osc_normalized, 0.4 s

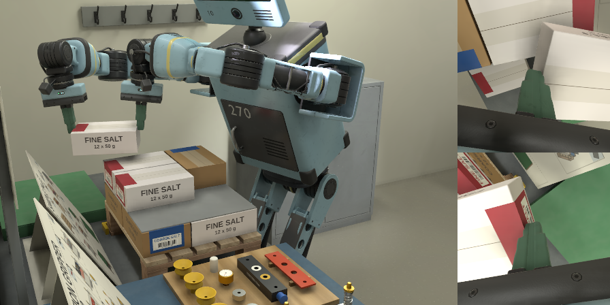R 609 -230 1069, -7 9 -99, 72 -68 -11, 0. L 463 -106 1073, 8 -7 -99, 73 -68 11, 0. Base. Camera 1283 1068 1453, -67 -67 -31, -71 71 -1

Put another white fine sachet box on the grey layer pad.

[0.000, 0.000, 0.000, 0.000, 0.000, 0.000, 1.00, 0.000, 0.000, 0.000, 0.000, 0.000, 0.000, 1.00, 0.110, 0.329, 0.338]
